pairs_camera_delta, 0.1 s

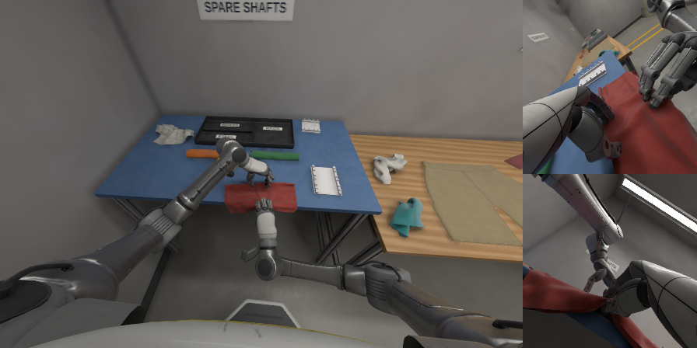R -2 118 709, -5 -47 88, -2 -88 -47, 0, tips 17 42 136, 27 54 136, 7 54 135, -11 51 132. L -6 49 779, 3 67 75, -100 6 -2, 44, tips 14 -21 134, 25 -81 135, 7 -81 135, -11 -81 131. Base. Head 5 48. Camera 630, 0 -67 -75

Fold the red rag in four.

R: position x=+1 y=+1 z=+1 grip=+1 thumb thumb_x=+3 thumb_y=+27 thumb_z=-10 index index_x=-5 index_y=-13 index_z=-5 middle middle_x=-1 middle_y=-6 middle_z=-3 ring ring_x=+0 ring_y=+1 ring_z=+0 | L: position x=+0 y=+2 z=+2 rotation rx=-0.1 ry=+0.3 rz=-0.1 grip=+1 thumb thumb_x=+0 thumb_y=+1 thumb_z=+0 index index_x=+0 index_y=+0 index_z=+0 middle middle_x=+0 middle_y=+0 middle_z=+0 ring ring_x=+0 ring_y=+0 ring_z=+0 | base forward=+0 left=+0 turn_left=+0.0
